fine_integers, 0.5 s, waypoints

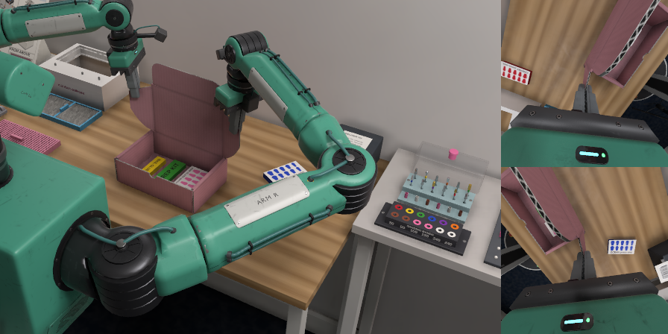R 609 -146 182, 5 13 -99, 94 -35 0, 2. L 620 140 181, 4 -13 -99, -96 -28 0, 2. Base. Camera -449 -711 993, 71 35 -61, 47 -88 4
60867,-14624,18192,-25123,-17409,-1705,177,61958,14039,18133,24421,-18291,1692,177,0,0,0

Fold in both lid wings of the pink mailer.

59521,-13793,18239,-28130,-12533,-1910,7,60619,13285,18147,27575,-13531,1930,32,3,-2,-3
